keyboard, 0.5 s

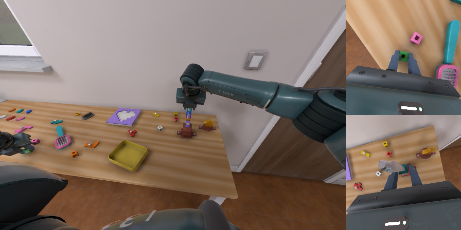R 80 303 457, 9 86 50, 99 -2 -15, 31. L -713 477 343, -30 89 36, 78 1 63, 23. Base. Head 16 38. Camera 497, 0 61 79, 100 0 0

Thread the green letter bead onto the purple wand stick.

L> a1 r2 x4
